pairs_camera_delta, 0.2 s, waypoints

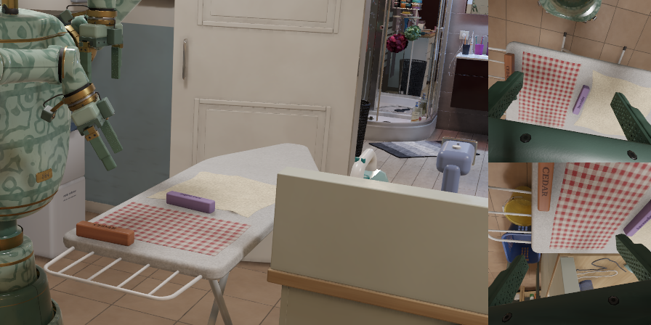R -273 -16 1428, 42 85 30, -6 -31 95, 110. L -331 -201 1592, -5 96 26, 38 -22 90, 110. Base. Camera 1438, 6 -96 -26

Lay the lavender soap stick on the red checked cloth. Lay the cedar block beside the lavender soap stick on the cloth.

R: position x=-27 y=+10 z=+0 rotation rx=+0.4 ry=+6.9 rz=+9.2 | L: position x=+0 y=+0 z=+0
